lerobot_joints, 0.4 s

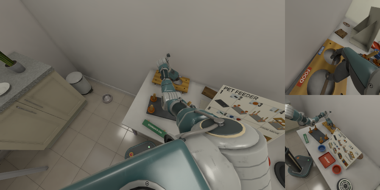R joints 37 13 14 49 -38 -92 118, 557 -474 54, 18 -17 -97, -67 -74 0, 54, tips 15 12 124, 24 81 125, 6 81 125, -10 41 66, -21 39 60. Torso joints 840. Base. Camera 118 -28 725, 47 -17 -86, -35 -94 0
{"j1.pos": 37.3, "j2.pos": 13.1, "j3.pos": 13.9, "j4.pos": 49.4, "j5.pos": -37.7, "j6.pos": -91.8, "j7.pos": 117.6, "grip.pos": 56, "thumb_x.pos": 15.5, "thumb_y.pos": 12.5, "thumb_z.pos": 124.3, "index_x.pos": 23.9, "index_y.pos": 81.4, "index_z.pos": 125.1, "middle_x.pos": 6.5, "middle_y.pos": 80.8, "middle_z.pos": 125.1, "ring_x.pos": -9.9, "ring_y.pos": 40.7, "ring_z.pos": 66.2, "little_x.pos": -21.1, "little_y.pos": 38.8, "little_z.pos": 59.9, "t1.pos": 840.4, "forward.pos": 0.0, "left.pos": 0.0, "turn_left.pos": 0.0}

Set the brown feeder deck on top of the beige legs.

{"j1.pos": 37.5, "j2.pos": 13.1, "j3.pos": 14.0, "j4.pos": 48.8, "j5.pos": -37.6, "j6.pos": -91.7, "j7.pos": 117.6, "grip.pos": 55, "thumb_x.pos": 15.5, "thumb_y.pos": 14.0, "thumb_z.pos": 124.3, "index_x.pos": 23.9, "index_y.pos": 79.9, "index_z.pos": 125.1, "middle_x.pos": 6.5, "middle_y.pos": 79.3, "middle_z.pos": 125.1, "ring_x.pos": -9.9, "ring_y.pos": 40.7, "ring_z.pos": 66.2, "little_x.pos": -20.9, "little_y.pos": 38.7, "little_z.pos": 60.0, "t1.pos": 840.4, "forward.pos": -0.1, "left.pos": -0.1, "turn_left.pos": 0.0}
